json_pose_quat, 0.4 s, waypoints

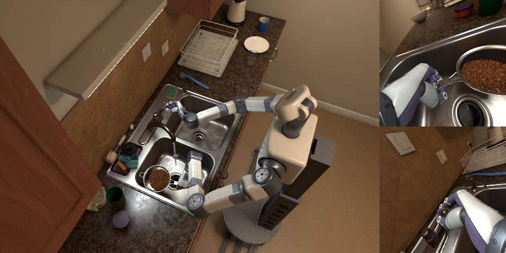R 762 -137 1021, 91 20 -37, 25 -97 8, 6, tips 17 36 124, 22 53 124, 4 59 126, -12 51 121, -28 53 109. L 501 241 851, 30 8 -95, 21 -98 -2, 0, tips 17 -42 106, 19 -51 109, 7 -44 66, -10 -41 58, -22 -41 53. Base. Camera 180 782 2427, 23 -50 -83, -91 -42 0
{"right": {"position": [0.762, -0.137, 1.021], "rotation": [0.037, -0.818, -0.125, -0.560], "gripper": 0.006, "thumb": [0.017, 0.036, 0.124], "index": [0.022, 0.053, 0.124], "middle": [0.004, 0.059, 0.126], "ring": [-0.012, 0.051, 0.121], "little": [-0.028, 0.053, 0.109]}, "left": {"position": [0.501, 0.241, 0.851], "rotation": [0.024, -0.982, -0.103, -0.154], "gripper": 0.000, "thumb": [0.017, -0.042, 0.106], "index": [0.019, -0.051, 0.109], "middle": [0.007, -0.044, 0.066], "ring": [-0.010, -0.041, 0.058], "little": [-0.022, -0.041, 0.053]}, "base": [0.000, 0.000, 0.000]}

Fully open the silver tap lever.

{"right": {"position": [0.761, -0.138, 1.020], "rotation": [0.038, -0.818, -0.125, -0.560], "gripper": 0.042, "thumb": [0.015, 0.018, 0.124], "index": [0.021, 0.074, 0.125], "middle": [0.004, 0.075, 0.125], "ring": [-0.012, 0.075, 0.122], "little": [-0.027, 0.077, 0.109]}, "left": {"position": [0.502, 0.241, 0.852], "rotation": [0.024, -0.981, -0.103, -0.160], "thumb": [0.020, -0.054, 0.098], "index": [0.022, -0.040, 0.100], "middle": [0.006, -0.044, 0.067], "ring": [-0.011, -0.042, 0.059], "little": [-0.022, -0.041, 0.054]}}
